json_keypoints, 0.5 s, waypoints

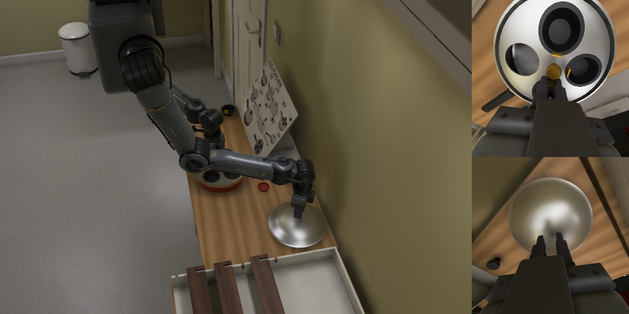R 504 -352 78, 0 0 -100, -51 -86 -1, 24. L 253 -20 75, 0 0 -100, -72 -69 0, 15. Base. Camera 65 -1380 1428, 14 70 -70, 98 -21 -1
{"right": {"points": [503.8, -352.4, 198.0, 515.4, -332.9, 78.2, 493.2, -370.8, 77.9]}, "left": {"points": [252.2, -20.2, 195.4, 239.8, -32.0, 75.3, 265.3, -7.4, 75.4]}, "base": [0.0, 0.0, 0.000]}

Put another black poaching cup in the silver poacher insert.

{"right": {"points": [503.9, -352.5, 198.2, 515.5, -333.0, 78.3, 493.3, -370.9, 78.0]}, "left": {"points": [251.5, -19.6, 188.4, 235.0, -35.7, 68.3, 268.2, -3.3, 68.4]}, "base": [-0.1, -0.2, 0.000]}
